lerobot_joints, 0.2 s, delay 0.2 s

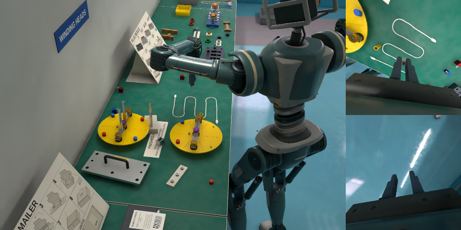R joints 91 86 -106 68 -84 76 -20, 364 -648 119, 1 0 -100, -3 100 0, 31. L joints 100 55 -109 113 -89 79 -46, 415 238 162, -1 1 -100, 97 -23 -1, 11. Torso joints 428. Base. Camera -963 976 1135, 73 -33 -60, -42 -91 0
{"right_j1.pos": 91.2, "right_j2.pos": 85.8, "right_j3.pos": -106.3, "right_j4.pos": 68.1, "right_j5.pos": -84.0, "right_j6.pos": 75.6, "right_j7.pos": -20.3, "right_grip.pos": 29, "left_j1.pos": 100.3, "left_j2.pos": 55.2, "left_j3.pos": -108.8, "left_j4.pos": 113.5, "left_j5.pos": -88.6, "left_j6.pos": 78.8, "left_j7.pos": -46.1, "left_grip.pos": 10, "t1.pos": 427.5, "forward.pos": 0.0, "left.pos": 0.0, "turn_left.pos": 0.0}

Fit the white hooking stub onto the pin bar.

{"right_j1.pos": 91.3, "right_j2.pos": 85.9, "right_j3.pos": -106.3, "right_j4.pos": 68.1, "right_j5.pos": -84.1, "right_j6.pos": 75.7, "right_j7.pos": -20.3, "right_grip.pos": 29, "left_j1.pos": 97.0, "left_j2.pos": 54.6, "left_j3.pos": -111.0, "left_j4.pos": 112.6, "left_j5.pos": -92.2, "left_j6.pos": 74.8, "left_j7.pos": -45.7, "left_grip.pos": 0, "t1.pos": 427.2, "forward.pos": 0.1, "left.pos": 0.0, "turn_left.pos": 0.0}
